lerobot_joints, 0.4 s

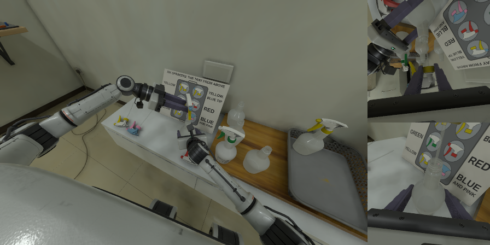R joints 28 -2 -60 78 -13 -48 43, 553 143 444, 73 39 -56, 47 -88 1, 88. L joints 40 53 -39 95 110 -52 127, 549 146 632, 34 -83 -44, 92 39 -2, 32. Torso joints 28. Base. Camera 145 25 995, 63 21 -74, 32 -95 0
{"right_j1.pos": 27.5, "right_j2.pos": -2.5, "right_j3.pos": -59.7, "right_j4.pos": 78.1, "right_j5.pos": -12.6, "right_j6.pos": -48.3, "right_j7.pos": 43.2, "right_grip.pos": 69, "left_j1.pos": 39.7, "left_j2.pos": 53.0, "left_j3.pos": -39.4, "left_j4.pos": 95.2, "left_j5.pos": 110.4, "left_j6.pos": -52.1, "left_j7.pos": 126.7, "left_grip.pos": 25, "t1.pos": 28.1, "forward.pos": 0.0, "left.pos": 0.0, "turn_left.pos": 0.0}

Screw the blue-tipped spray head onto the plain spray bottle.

{"right_j1.pos": 27.5, "right_j2.pos": -2.5, "right_j3.pos": -59.7, "right_j4.pos": 77.9, "right_j5.pos": -12.7, "right_j6.pos": -48.1, "right_j7.pos": 43.3, "right_grip.pos": 64, "left_j1.pos": 36.1, "left_j2.pos": 51.3, "left_j3.pos": -41.4, "left_j4.pos": 91.8, "left_j5.pos": 111.2, "left_j6.pos": -49.3, "left_j7.pos": 120.1, "left_grip.pos": 17, "t1.pos": 29.1, "forward.pos": 0.0, "left.pos": 0.0, "turn_left.pos": 0.0}
